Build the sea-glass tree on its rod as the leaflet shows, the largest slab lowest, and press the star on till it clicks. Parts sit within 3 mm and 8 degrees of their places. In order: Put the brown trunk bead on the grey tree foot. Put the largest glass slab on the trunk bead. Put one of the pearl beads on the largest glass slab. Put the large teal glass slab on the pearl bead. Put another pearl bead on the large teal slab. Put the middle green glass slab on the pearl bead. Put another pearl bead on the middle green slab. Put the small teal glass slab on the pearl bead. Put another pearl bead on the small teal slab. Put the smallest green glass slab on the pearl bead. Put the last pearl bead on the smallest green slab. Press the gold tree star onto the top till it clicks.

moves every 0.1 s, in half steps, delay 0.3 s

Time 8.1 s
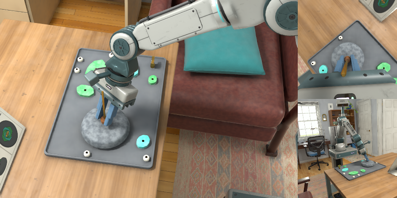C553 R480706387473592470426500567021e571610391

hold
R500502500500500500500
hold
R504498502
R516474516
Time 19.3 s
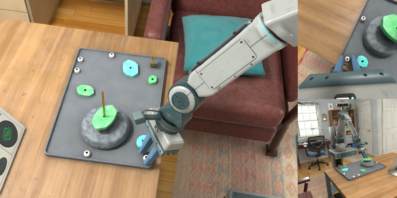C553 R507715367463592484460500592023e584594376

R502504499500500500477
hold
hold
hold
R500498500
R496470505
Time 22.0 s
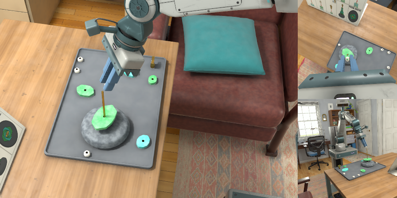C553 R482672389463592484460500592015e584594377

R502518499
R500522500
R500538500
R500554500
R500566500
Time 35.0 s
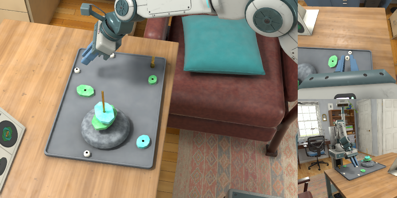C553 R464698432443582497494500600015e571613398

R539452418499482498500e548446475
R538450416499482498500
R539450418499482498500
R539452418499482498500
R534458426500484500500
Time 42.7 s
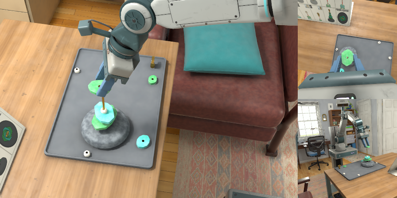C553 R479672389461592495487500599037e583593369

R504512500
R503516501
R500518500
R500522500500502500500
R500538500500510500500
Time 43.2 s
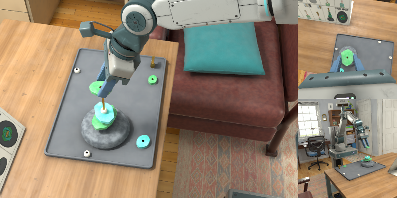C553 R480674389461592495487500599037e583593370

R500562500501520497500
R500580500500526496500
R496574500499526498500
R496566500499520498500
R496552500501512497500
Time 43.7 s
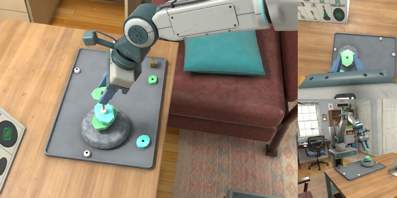C553 R481683389460592499499500600037e581595368

R496534500
R496522500
hold
hold
R497508499
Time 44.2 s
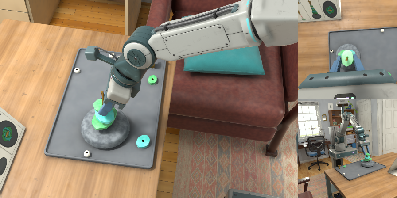C553 R481691389461592503509500600037e578597365

R500502500501500502500
R500502500501500513500
R500502500501502522500
R500500500502502524500
R500502500503502521500
R501506502
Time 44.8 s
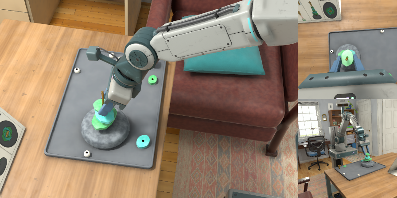C553 R481691389455589504509500600037e581595366

R501512502500502504500
R500512500
hold
hold
R500502500500500500511
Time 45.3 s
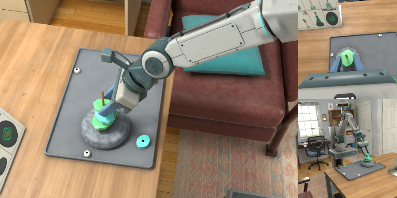C553 R481693389444583506511500599037e582594368

hold
hold
hold
R503496501500498500500
R512466498500494500500
R524432498500492500500
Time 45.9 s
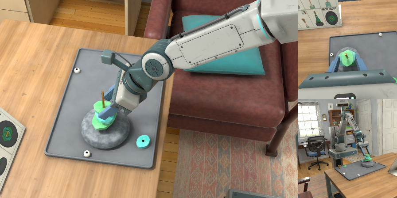C553 R481693389444583506511500599048e582594368

R532408496500488500500
R530406492500484500500
R511432487500476500500
R490466483500468500500
R476494482499462498500
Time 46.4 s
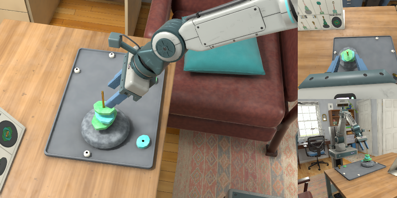C553 R487675387444583501502500600048e595586368

R473506481499460498500
R475514480501462497500
R474522478504464495500
R472534475507466489500
R470546471512468484500
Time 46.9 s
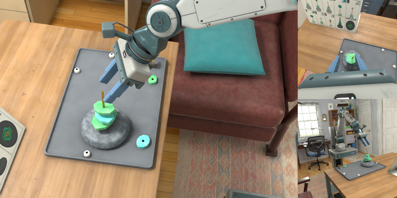C553 R482671382447583483469500595048e591589375

R471556468512468481500
R475560468514468480475
R479558471514470480500
R480558472515470482500
R482568476513468483500
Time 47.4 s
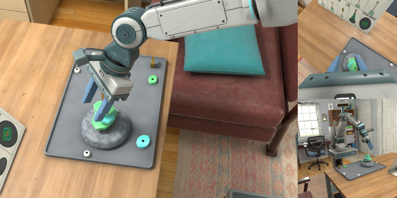C553 R474683375466592478441497581041e576600375

R484578477512468484500
R490576483511474487500
R495562487508480491500
R497536495504488495500
hold
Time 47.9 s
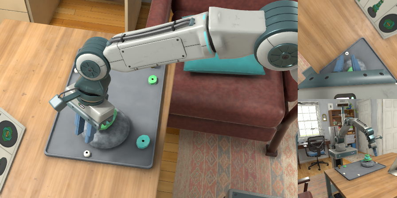C553 R470701368486598483421499561023e561616371

hold
R502500499
R502506499
R502526499
R503546501
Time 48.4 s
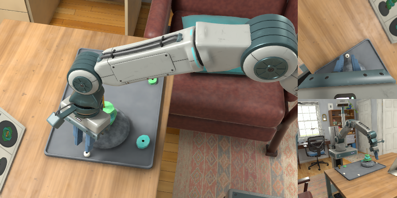C553 R470705368489598484418500557023e558619371

R500550500
R500540500
R502524499
hold
hold
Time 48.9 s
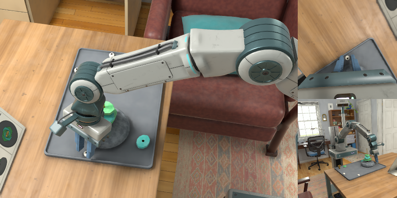C553 R470714368489598484418500557023e556623371

R485500511
R472502520
R466504526
R470504524
R484506512
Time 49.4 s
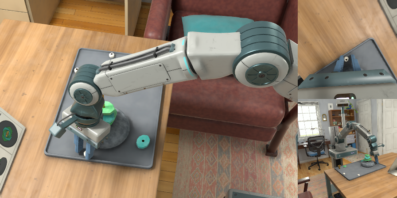C553 R467715369489598484418500557023e555626372

R498510501
R502508496
hold
hold
R500502500500500500477
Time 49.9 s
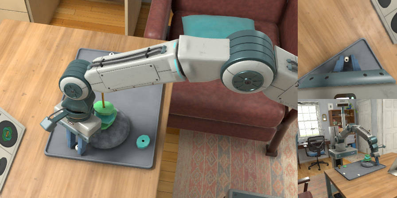C553 R463716372489598484418500557023e552631373

hold
hold
hold
R501496502
R504466502
R506432506500502500500
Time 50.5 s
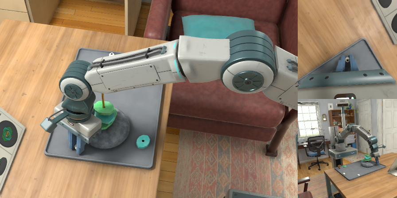C553 R463716372489598484418500557014e552631373

R513408511
R518400515500504500500
R520396519500504500500
R521396520500504500500
R526402526500506500500
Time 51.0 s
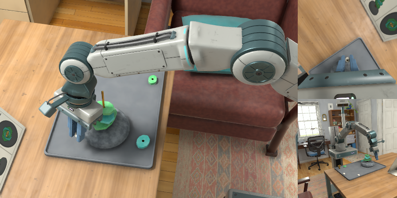C553 R466698374489598485419500558014e557621373

R536412535499506498500e539454519
R553440553499504498500
R564472565
R561494559500502500500
R547502547
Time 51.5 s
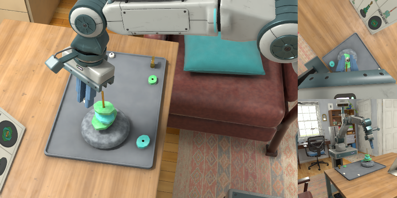C553 R475674383488598485422500562014e568608377

R525504525
hold
R500502500
hold
R499504498
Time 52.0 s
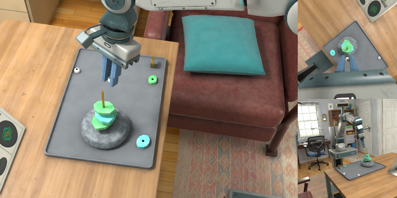C553 R485673393488598485422500563014e575601380

R490506487
R479506475
R475506473
R479506475
R488510486
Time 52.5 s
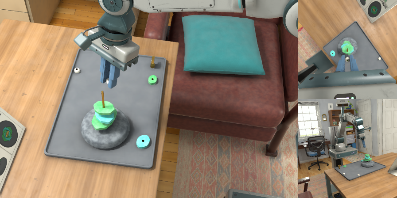C553 R483674391488598485422500563014e574603379

R495514496
R500518500
R500522500
R500534500
R500552500
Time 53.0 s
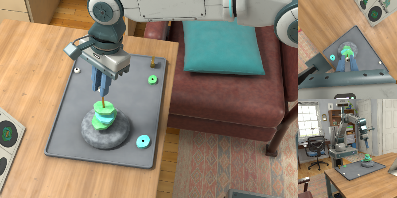C553 R480676387488598485422500563014e571605378

R500556500
R500552500
R500540500
R500530500
R500518500
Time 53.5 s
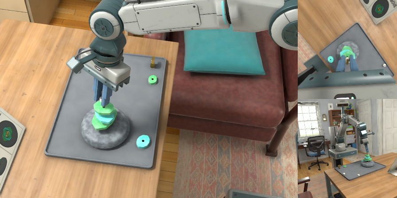C553 R480689387488598485422500563014e569607379

hold
hold
hold
R500502500500500500511
hold
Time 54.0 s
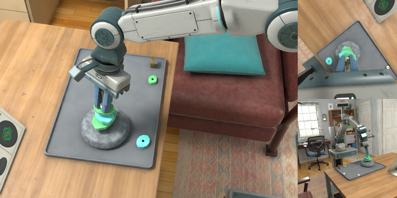C553 R480691387488598485422500563014e568608379

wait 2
R504498502
R521484516500502500500
R543472526500504500500
R569474512500506500500
R585492488500508500500
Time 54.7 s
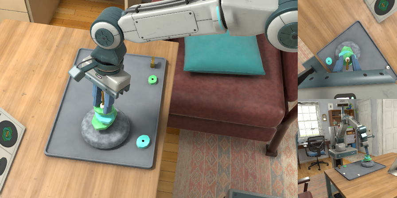C553 R480691388488598485422500563025e570606379

R584520473496510505500
R574546472491512508515
R561568477487510510500
R548576480486508512500
R538568485488508511500
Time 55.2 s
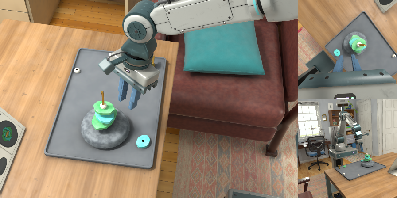C553 R499690387484597484427499568029e585593377

R527550491492506509500
R515528494
hold
hold
hold
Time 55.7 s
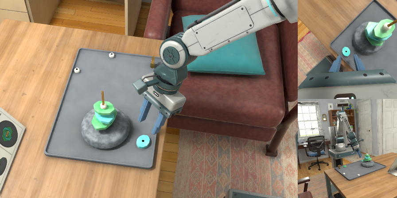C553 R510705383474594476432499573040e588592382

R483526487
R472548475
R476552477497500499500
R490540490
R498522497
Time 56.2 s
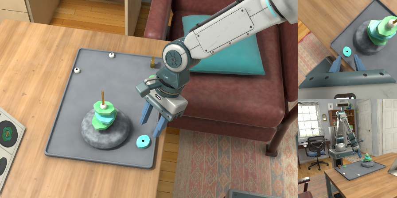C553 R508709381474594476432500573040e584595382

R499510498
hold
R501502502
hold
hold
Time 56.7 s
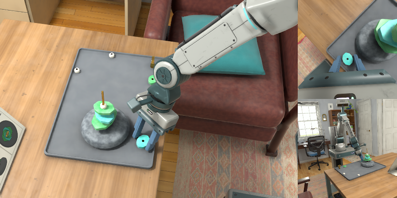C553 R506716378474593475432500573040e580598383

R500502500500500500460
hold
hold
hold
R500482500500502500500e514488497
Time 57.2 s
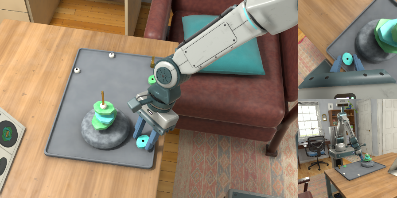C553 R506716378474593475432500573033e580598383

R497450502500504500500e531474485
R491418505501510502500e542464472
R484404504500516500500e545462465
R481398506500518500500e543466466
R479396507500520500500e541472470
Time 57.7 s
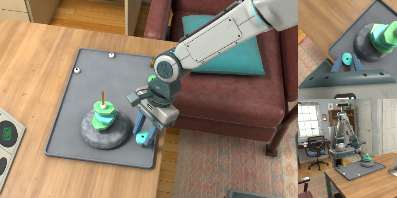C553 R505706379472593476435500576033e585594381

R474398510500522500500e532478475
R464402514502522499500e517488481
R445424520502520499500
R422458528500516500500
R414488531498512501500
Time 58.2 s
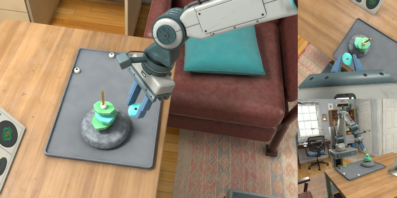C553 R498678381469593482450500587033e593587374

R426502528500508500500
R453504518501506502500
hold
hold
hold
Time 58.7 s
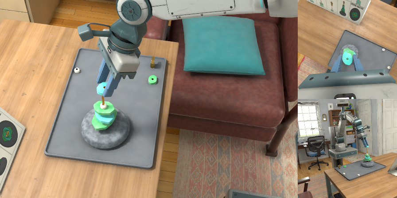C553 R480672388468594486460500592033e581596375

R500502500
hold
R503504501
R505508502
R504512502
R501516502
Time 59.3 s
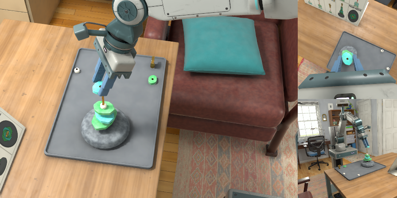C553 R479673388467593486460500592033e581596375

R500518500
R502524499
R500540500500496500500
R500556500500494500500
R500556500500494500500
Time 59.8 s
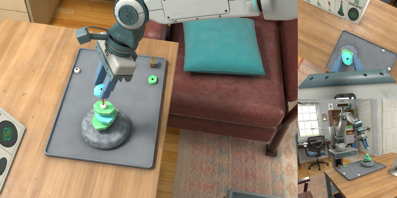C553 R480677388467593486460500592033e580596375

R500542500
R500524500
hold
hold
hold
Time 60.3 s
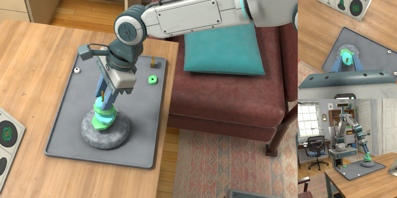C553 R480688388468593485457500590033e577599377

R500502500500500500511
hold
hold
hold
R504496502
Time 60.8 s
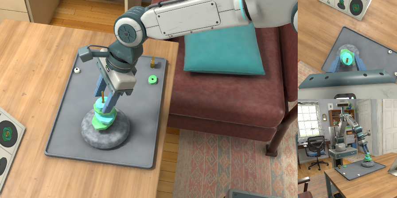C553 R480688388468593485457500590044e577599377

R522474510
R536454523
R522464547499508503500
R494492570498518504500
R466524582498524505500
R449542584499526507500
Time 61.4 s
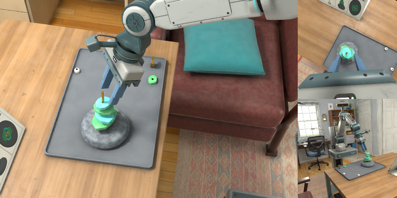C553 R485681393466593485459499591044e582595378

R442552581498528508500
R439554583498528508479
R441552582500528509500
R441550582500528509500
R441552582499528510500
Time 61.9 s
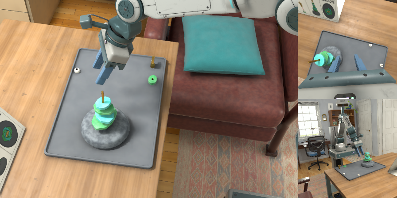C553 R470692417458590493484500599044e571607386

R441552579499526510500
R452544566499522507500
R464532550501516506500
R481516527500510504500
R493506508
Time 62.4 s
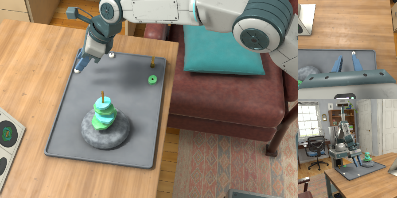C553 R457703436452588502505500600023e559627395

hold
hold
hold
hold
R497526499
R494550501
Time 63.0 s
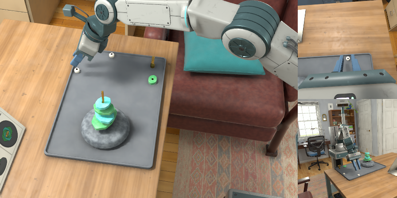C553 R454705440450587505510500600023e558632396

R495554503
R498538501
R500520500
R500508500
hold
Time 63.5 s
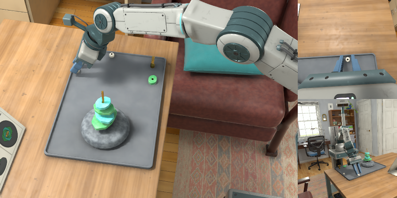C553 R453714440450587505510500600023e556637397

hold
R500502500500500500477
hold
hold
hold
R502496499
